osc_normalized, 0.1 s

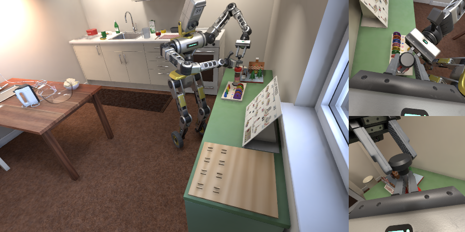R 395 271 220, 12 97 -19, 99 -12 0, 9. L 392 258 275, 32 -61 -73, -89 -46 0, 38. Base. Camera 1455 -912 831, -73 36 -59, 50 86 -10

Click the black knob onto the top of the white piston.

[0.000, 0.000, -0.028, 0.000, 0.000, 0.000, 1.00, -0.004, -0.002, 0.019, 0.000, 0.000, 0.000, 1.00, 0.000, 0.000, 0.000]
